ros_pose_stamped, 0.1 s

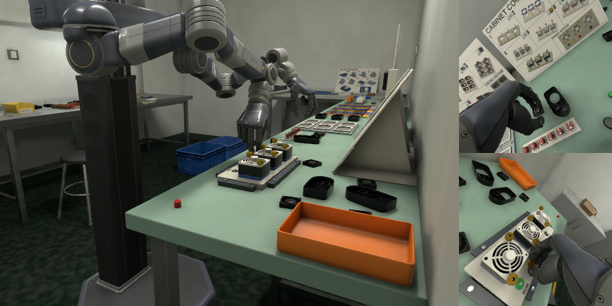R 432 27 36, 0 0 -100, 14 -99 0, 10, tips 15 34 125, 24 60 125, 6 59 125, -9 40 59, -22 41 54. L 453 405 99, 0 0 -100, -100 0 0, 24, tips 15 -27 124, 23 -66 125, 6 -67 126, -10 -40 66, -22 -39 59. Base. Camera 775 -791 267, -45 85 -26, 88 47 0
right_pose: {position: {x: 0.4320, y: 0.0267, z: 0.0359}, orientation: {x: 0.997, y: 0.072, z: 0.000, w: 0.000}}
right_gripper: {position: 0.0102}
right_thumb: {thumb_x: 0.0148, thumb_y: 0.0339, thumb_z: 0.1246}
right_index: {index_x: 0.0241, index_y: 0.0596, index_z: 0.1253}
right_middle: {middle_x: 0.0059, middle_y: 0.0585, middle_z: 0.1253}
right_ring: {ring_x: -0.0094, ring_y: 0.0401, ring_z: 0.0589}
right_little: {little_x: -0.0216, little_y: 0.0406, little_z: 0.0535}
left_pose: {position: {x: 0.4527, y: 0.4045, z: 0.0993}, orientation: {x: -0.705, y: 0.709, z: 0.001, w: 0.002}}
left_gripper: {position: 0.0242}
left_thumb: {thumb_x: 0.0151, thumb_y: -0.0272, thumb_z: 0.1243}
left_index: {index_x: 0.0234, index_y: -0.0660, index_z: 0.1253}
left_middle: {middle_x: 0.0065, middle_y: -0.0668, middle_z: 0.1255}
left_ring: {ring_x: -0.0098, ring_y: -0.0402, ring_z: 0.0660}
left_little: {little_x: -0.0216, little_y: -0.0387, little_z: 0.0594}
base: {forward: 0.0000, left: 0.0000, turn_left: 0.000}

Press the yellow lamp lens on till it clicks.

right_pose: {position: {x: 0.4321, y: 0.0267, z: 0.0355}, orientation: {x: 0.997, y: 0.072, z: -0.001, w: 0.000}}
right_gripper: {position: 0.0167}
right_thumb: {thumb_x: 0.0149, thumb_y: 0.0305, thumb_z: 0.1248}
right_index: {index_x: 0.0241, index_y: 0.0636, index_z: 0.1253}
right_middle: {middle_x: 0.0058, middle_y: 0.0617, middle_z: 0.1256}
right_ring: {ring_x: -0.0094, ring_y: 0.0398, ring_z: 0.0588}
right_little: {little_x: -0.0214, little_y: 0.0406, little_z: 0.0536}
left_pose: {position: {x: 0.4529, y: 0.4046, z: 0.0990}, orientation: {x: -0.705, y: 0.709, z: 0.001, w: 0.001}}
left_gripper: {position: 0.0240}
left_thumb: {thumb_x: 0.0157, thumb_y: -0.0280, thumb_z: 0.1244}
left_index: {index_x: 0.0233, index_y: -0.0659, index_z: 0.1253}
left_middle: {middle_x: 0.0065, middle_y: -0.0667, middle_z: 0.1256}
left_ring: {ring_x: -0.0099, ring_y: -0.0404, ring_z: 0.0654}
left_little: {little_x: -0.0211, little_y: -0.0388, little_z: 0.0587}
base: {forward: 0.0000, left: -0.0001, turn_left: 0.000}
